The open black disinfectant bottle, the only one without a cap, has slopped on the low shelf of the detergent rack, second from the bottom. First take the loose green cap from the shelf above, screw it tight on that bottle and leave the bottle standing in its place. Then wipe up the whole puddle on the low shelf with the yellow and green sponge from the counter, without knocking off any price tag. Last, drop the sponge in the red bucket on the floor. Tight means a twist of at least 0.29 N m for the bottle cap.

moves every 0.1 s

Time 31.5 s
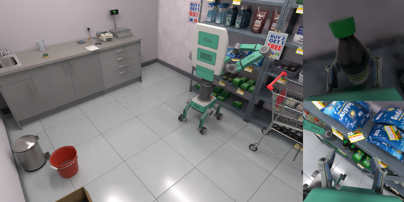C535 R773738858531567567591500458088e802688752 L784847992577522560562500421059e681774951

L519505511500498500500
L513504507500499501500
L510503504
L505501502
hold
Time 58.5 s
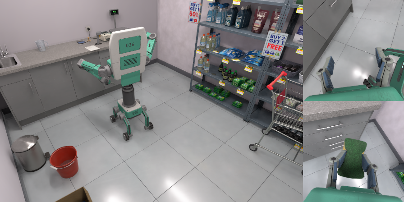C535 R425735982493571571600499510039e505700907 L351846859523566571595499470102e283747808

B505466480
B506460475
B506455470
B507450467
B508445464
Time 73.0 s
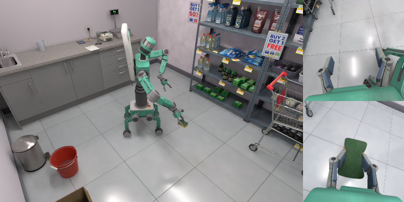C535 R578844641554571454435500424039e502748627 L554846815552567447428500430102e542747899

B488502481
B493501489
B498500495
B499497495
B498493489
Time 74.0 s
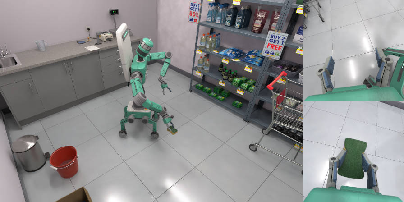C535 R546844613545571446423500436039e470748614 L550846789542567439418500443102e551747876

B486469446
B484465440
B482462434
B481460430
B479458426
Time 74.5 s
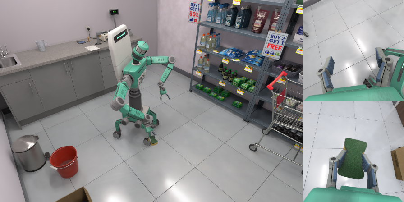C535 R493844577531571437410500456039e422748597 L539846747527567431407500464102e561747833

B478455423
B477453420
B477452417
B476452415
B476451414
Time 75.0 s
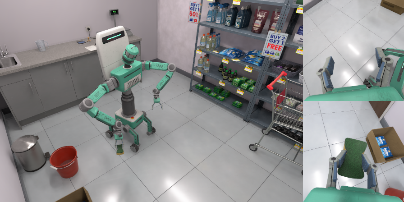C535 R416844552511571430401500485039e354748592 L511846700505567426400500494102e557747777

R500497501499500500500 B476451415
B476452415
B476453416
B477454419
B478454421
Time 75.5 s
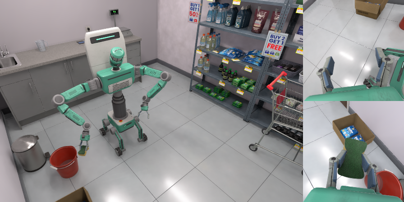C535 R333844551489571430401500515039e286748608 L469846663482567428403500524102e537747722

B479456424
B480459428
B482462433
B483464438
B485467444
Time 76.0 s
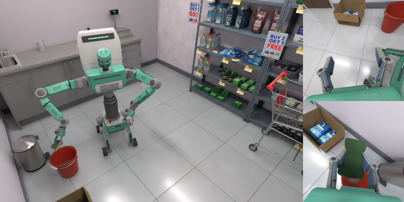C535 R268844569472571435408500540039e236748637 L428846644464567435412500548102e507747683

B487471449
B489475456
B490479463
B492482470
B495487478
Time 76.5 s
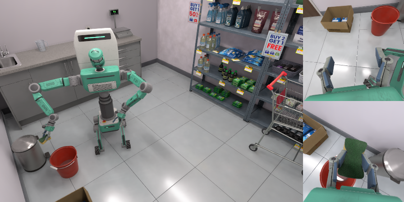C535 R234844587463571440415500553039e210748661 L403846638455567441420500560102e485747664

B497491485
B498496493
hold
hold
hold
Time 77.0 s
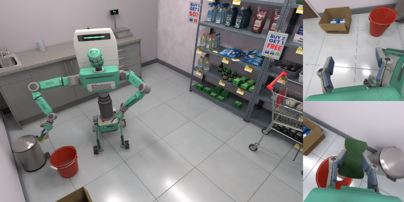C535 R230844589461570440416500554039e206748665 L400846637454567442421500562102e481747661

hold
hold
R504507501500498500500
R508518501501497500500
R513530501501495500500
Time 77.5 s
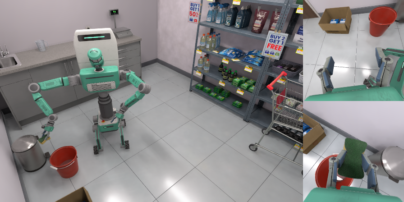C535 R232849589463571440414499552039e208748661 L399846637454567441421500561102e480747660

R517539501501493499500
R520546502502491499500
R521549503502490499500
R522549503502490499500
R522549503502491499500
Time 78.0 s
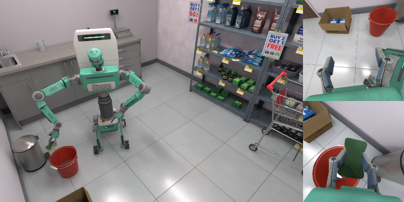C535 R242876590475573437407499537039e221758643 L399846637454567442421500562102e480747660

R522548502502491499500
R521549502503491499500
R519550503503492498500
R516549502503493498500
R513547502503494499500
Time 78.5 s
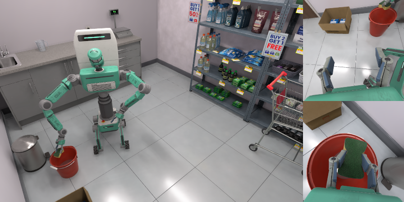C535 R252904591485577438403500523039e236778636 L399846637454567442421500562102e480747660

R510545501503496499500
R506544502504498499500e521540509
R503543501505498499500e518541515
R501543502505499499500e520542518
R501541501504500499500e523542519
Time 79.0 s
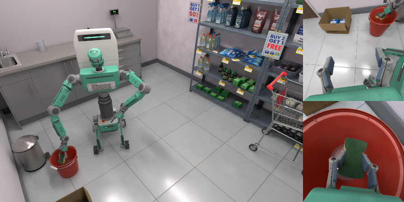C535 R255929591489582444402500519039e248800641 L399846637454567442421500562102e480747660

R500533501503500500500e522536519
R499523501503500500540e519527516
R499510500502500500540
R500501500500500500540
R500498500500500500539
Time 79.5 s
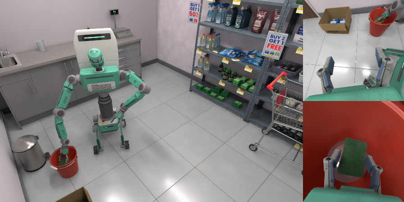C535 R255938591489584447402500519078e256812647 L399846637454567442421500562102e480747660

R500498501500500500500
hold
hold
hold
hold
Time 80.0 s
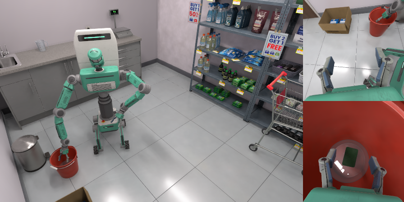C535 R255938591489584447402500519085e256812647 L399846637454567442421500562102e480747660

hold
R499497500
hold
hold
hold
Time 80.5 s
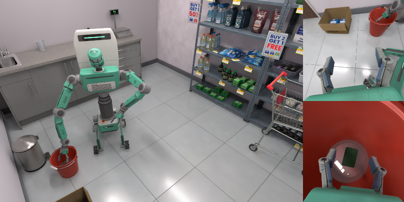C535 R254937591489584447402500519085e255811647 L399846637454567442421500562102e480747660

R500490500499500500500
R501481500498500500500
R500469500497500501500
R501460500496500501500
R500452500496500501500
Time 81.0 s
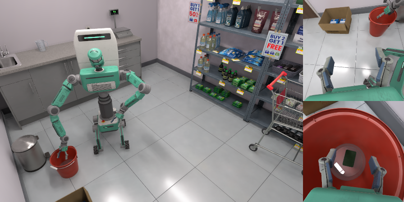C535 R255924591488581443402500520085e246801643 L399846637454567442421500562102e480747660

R500450500496500501500
R500449500495500501500
R501449500495500500500
R501451500495500500500
R501455499496500501500
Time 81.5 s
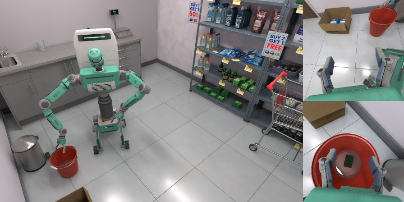C535 R255898591487576436402500520085e230781642 L399846637454567441421500562102e480747660

R500465499497500501500
R500476499497500501500
R500487500
hold
hold
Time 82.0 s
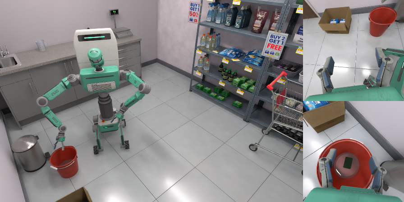C535 R255890591487574434402500520085e225775644 L399846637454567442421500562102e480747660

hold
hold
hold
hold
hold
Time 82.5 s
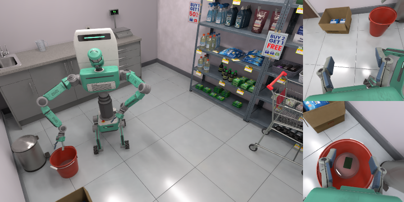C535 R255890591487574434402500520085e225775644 L399846637454567442421500562102e480747660

hold
hold
hold
hold
hold
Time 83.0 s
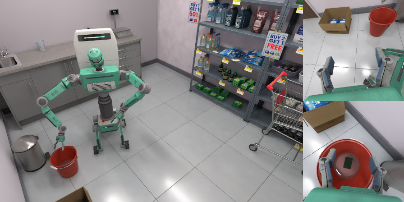C535 R255890591487574434402500520085e225775644 L399846637454567442421500562102e480747660

hold
hold
hold
hold
hold
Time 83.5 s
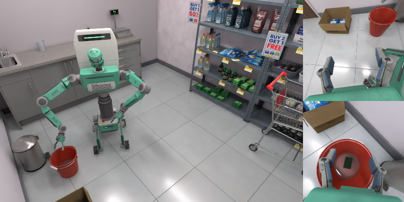C535 R255890591487574434402500520085e225775644 L399846637454567442421500562102e480747660

done
